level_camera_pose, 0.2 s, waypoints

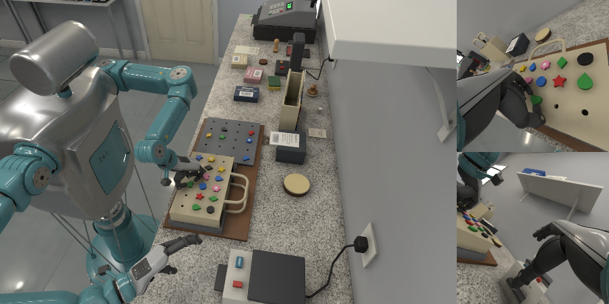R -113 705 319, 65 63 41, 52 -77 37, 96, tips 15 -12 123, 21 106 124, 4 106 125. L -128 777 602, -2 100 -4, -82 -4 -57, 16, tips 17 -24 107, 17 -67 108, 7 -44 66. Base. Camera 859, 0 72 70, 100 0 0
R472676330565563541552423537096t500500500i500500500m500500500 L468694401498600496418496443016t500500500i500500500m500500500 B500500500

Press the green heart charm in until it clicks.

L468692401498600496418496443016t500499500i500499500m500500506
